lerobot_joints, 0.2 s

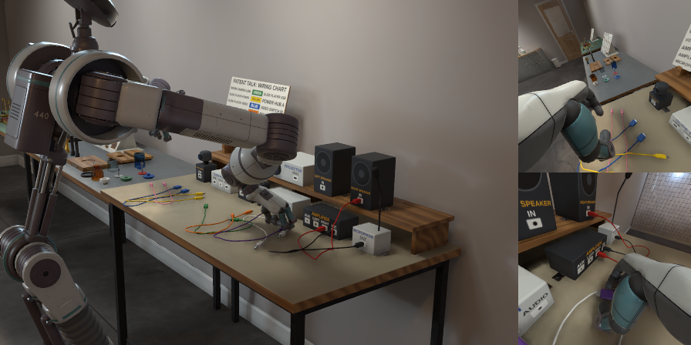R joints 92 21 -111 92 -136 95 -9, 718 -71 811, 37 6 -93, 17 -99 0, 18, tips 24 31 134, 25 85 135, 9 54 93. L joints 124 78 -122 123 -130 95 -37, 573 512 1035, 25 0 -97, 0 -100 0, 20, tips 24 -30 134, 25 -87 135, 8 -54 93. Torso joints 524. Base. Camera -589 -1731 1571, 57 78 -26, 81 -59 0
{"right_j1.pos": 91.8, "right_j2.pos": 21.0, "right_j3.pos": -111.4, "right_j4.pos": 92.2, "right_j5.pos": -136.4, "right_j6.pos": 95.0, "right_j7.pos": -9.0, "right_grip.pos": 15, "right_thumb_x.pos": 24.2, "right_thumb_y.pos": 31.0, "right_thumb_z.pos": 133.6, "right_index_x.pos": 25.4, "right_index_y.pos": 85.2, "right_index_z.pos": 135.0, "right_middle_x.pos": 8.8, "right_middle_y.pos": 54.2, "right_middle_z.pos": 92.9, "left_j1.pos": 124.4, "left_j2.pos": 77.8, "left_j3.pos": -122.3, "left_j4.pos": 123.2, "left_j5.pos": -129.5, "left_j6.pos": 94.8, "left_j7.pos": -37.3, "left_grip.pos": 17, "left_thumb_x.pos": 24.2, "left_thumb_y.pos": -30.1, "left_thumb_z.pos": 133.7, "left_index_x.pos": 25.1, "left_index_y.pos": -86.6, "left_index_z.pos": 135.0, "left_middle_x.pos": 8.4, "left_middle_y.pos": -54.3, "left_middle_z.pos": 93.0, "t1.pos": 524.0, "forward.pos": 0.0, "left.pos": 0.0, "turn_left.pos": 0.0}

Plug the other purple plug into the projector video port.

{"right_j1.pos": 91.2, "right_j2.pos": 19.5, "right_j3.pos": -111.1, "right_j4.pos": 91.5, "right_j5.pos": -136.1, "right_j6.pos": 96.0, "right_j7.pos": -8.1, "right_grip.pos": 15, "right_thumb_x.pos": 24.3, "right_thumb_y.pos": 30.5, "right_thumb_z.pos": 133.3, "right_index_x.pos": 24.9, "right_index_y.pos": 85.2, "right_index_z.pos": 134.9, "right_middle_x.pos": 8.8, "right_middle_y.pos": 54.5, "right_middle_z.pos": 92.9, "left_j1.pos": 124.4, "left_j2.pos": 77.8, "left_j3.pos": -122.3, "left_j4.pos": 123.2, "left_j5.pos": -129.5, "left_j6.pos": 94.7, "left_j7.pos": -37.3, "left_grip.pos": 17, "left_thumb_x.pos": 24.2, "left_thumb_y.pos": -30.1, "left_thumb_z.pos": 133.7, "left_index_x.pos": 25.4, "left_index_y.pos": -86.8, "left_index_z.pos": 135.1, "left_middle_x.pos": 8.4, "left_middle_y.pos": -54.6, "left_middle_z.pos": 92.9, "t1.pos": 524.0, "forward.pos": 0.0, "left.pos": 0.0, "turn_left.pos": 0.0}
